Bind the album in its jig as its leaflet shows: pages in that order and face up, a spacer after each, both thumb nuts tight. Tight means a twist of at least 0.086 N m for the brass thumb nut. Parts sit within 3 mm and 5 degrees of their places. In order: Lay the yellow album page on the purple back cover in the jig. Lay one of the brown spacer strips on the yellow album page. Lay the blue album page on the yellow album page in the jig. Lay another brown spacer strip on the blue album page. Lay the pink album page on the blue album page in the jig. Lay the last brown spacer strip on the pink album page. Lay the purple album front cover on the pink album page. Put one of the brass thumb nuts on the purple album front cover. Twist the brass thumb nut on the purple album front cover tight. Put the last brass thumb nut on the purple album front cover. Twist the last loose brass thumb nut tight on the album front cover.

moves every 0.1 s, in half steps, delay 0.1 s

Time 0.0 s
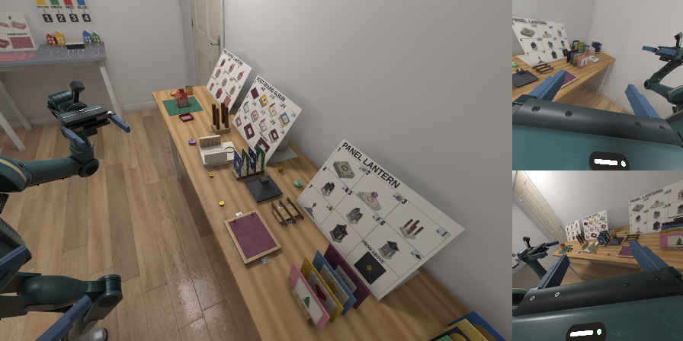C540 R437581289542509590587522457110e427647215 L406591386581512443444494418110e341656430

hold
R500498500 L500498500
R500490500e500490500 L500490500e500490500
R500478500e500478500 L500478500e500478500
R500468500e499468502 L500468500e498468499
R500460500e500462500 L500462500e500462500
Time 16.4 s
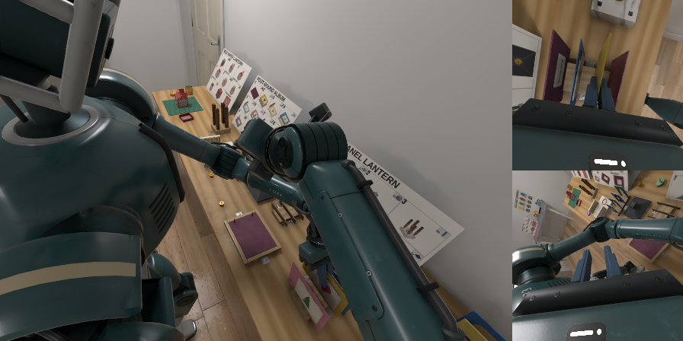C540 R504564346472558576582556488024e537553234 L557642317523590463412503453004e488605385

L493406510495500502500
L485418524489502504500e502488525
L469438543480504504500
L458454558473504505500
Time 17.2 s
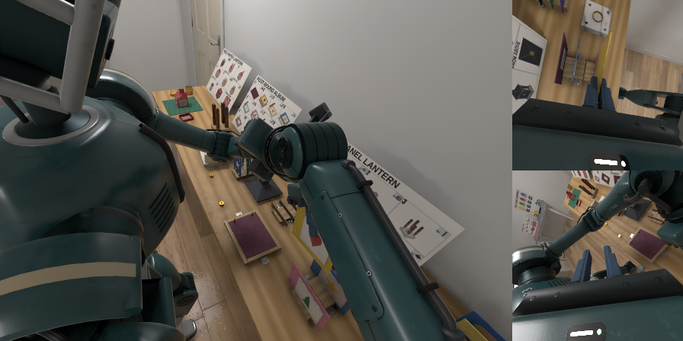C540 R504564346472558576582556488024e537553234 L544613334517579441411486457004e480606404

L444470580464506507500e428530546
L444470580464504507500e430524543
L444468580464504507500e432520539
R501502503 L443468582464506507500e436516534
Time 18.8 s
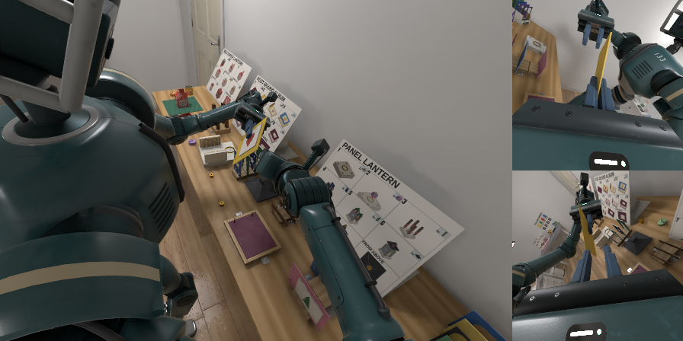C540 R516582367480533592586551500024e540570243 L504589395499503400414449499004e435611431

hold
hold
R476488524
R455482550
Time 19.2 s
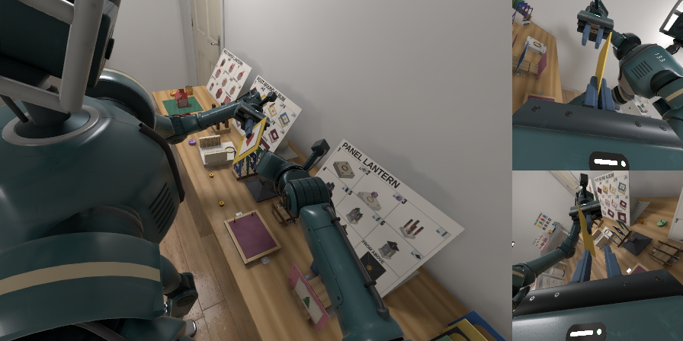C540 R516582368480534592586551500024e540570243 L504589395499503400414449499004e435611431

R458496569502500501500
R473514573
R483520565
R489518552 L500500500
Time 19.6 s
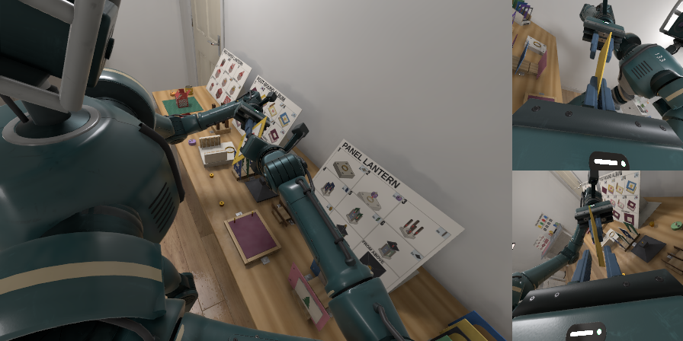C540 R508582383479533592586551501024e543573259 L504589395499503400414449499004e435611431

R495512531
hold
hold
R501500498500500500476
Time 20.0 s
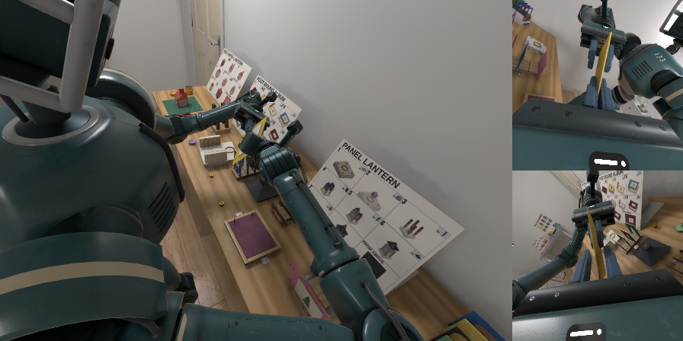C540 R507585388479533592586551501024e542576267 L504589395499503400414449499004e435611431

hold
hold
R500500500
R500500500 L500500500
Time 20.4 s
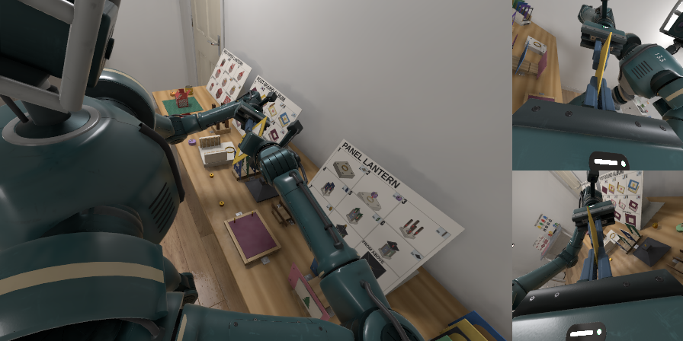C540 R507585388479533592586552501004e543576267 L504589395499503400414449499004e435611431

hold
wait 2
L500500500500500500518
hold
hold
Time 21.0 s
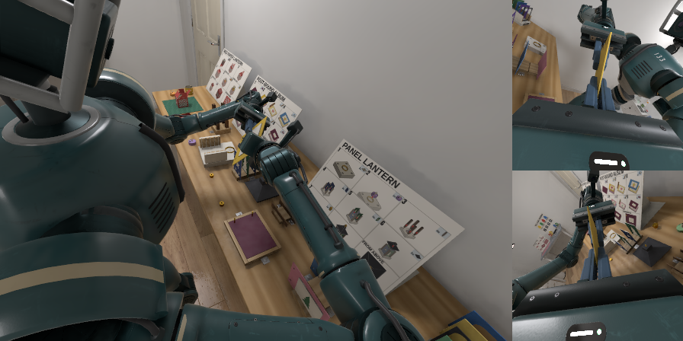C540 R507585388479533592586552501004e543576267 L504589395499503400414449499008e435611431

hold
hold
hold
R499500493 L499500511
R499500478 L499500530
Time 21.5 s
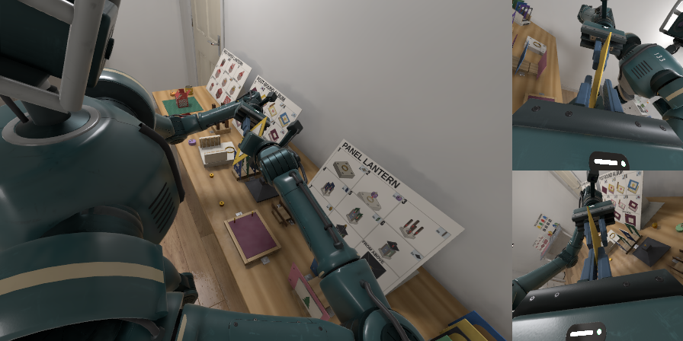C540 R507585388479533592586551501004e542576267 L504589395499503400414449499022e435611431

R501506463501502503500 L501504547503500499500
R503518455501506507500 L498512552507500499500e500468524
R503534455504510515500 L498528539514498498500e487462529
R503550460505516522500 L496544514524496496500e476470524
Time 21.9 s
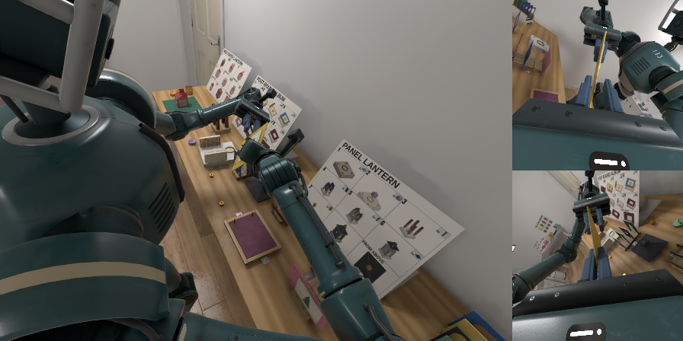C540 R507586381480532593585553499004e542579260 L504590404499505400414450498022e436607434

R504562467505520527500 L495558491531496494500e470480517
R505568469506520529500 L494564480534496493500
R507568470508520530500 L493566477534496493500
R507568470508522530500 L493566477534496493500
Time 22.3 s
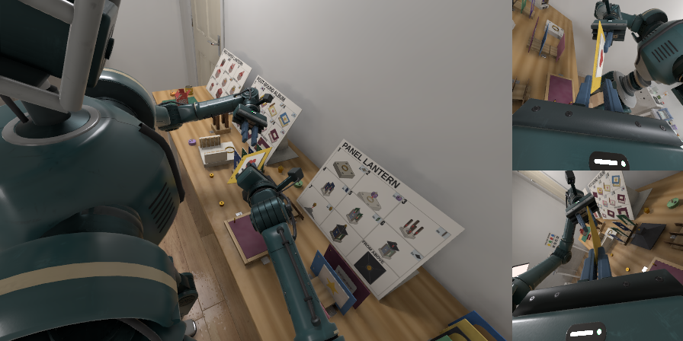C540 R508599373487525596572569492004e533598248 L503602403502526403412455486022e430602438

R507570470506522531500 L495566478534496493500
R507570470506522531500 L495566478536496494500
R507570470508522530500 L495566478536496494500
R505570469508520530500 L495566478533496495500
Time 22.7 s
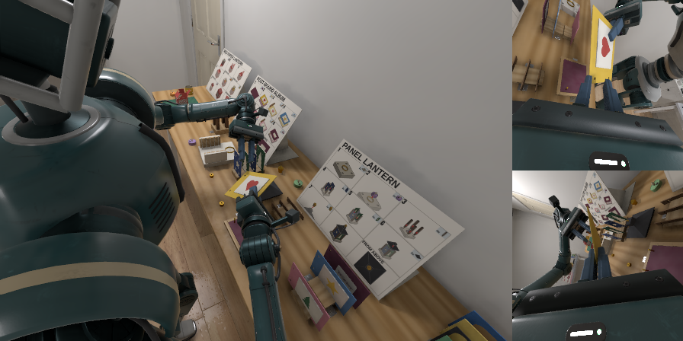C540 R510615366498518598552584485004e517614238 L502616398507550413411465472022e424602438

R507572470506520529500 L494564480534496493500
R508572468506522529500 L494564480534496493500
R507572470506522529500 L494564480534496493500
R507574470506520529500 L493562481534496493500
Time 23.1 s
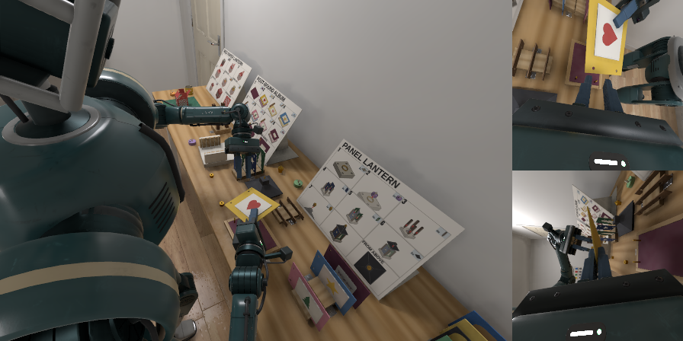C540 R512630360510513599530594484004e498623230 L501630393513569429410478462022e419602438

R505572474505518527500 L493562481534494493500
R504570482502514519500 L493564481533494495500
R501556489502508510500 L494554484530496496500
R500538496 L497538488521498497500
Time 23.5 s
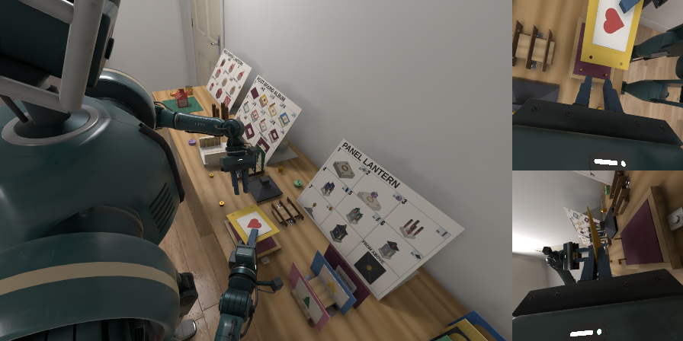C540 R513646354520512597509599486004e484627228 L499644389519584449411492455022e416603437

R500522500499500502500 L499524493514498498500
R500510500 L499514497507500499500
R500504500 L499504497503500499500
R500502500
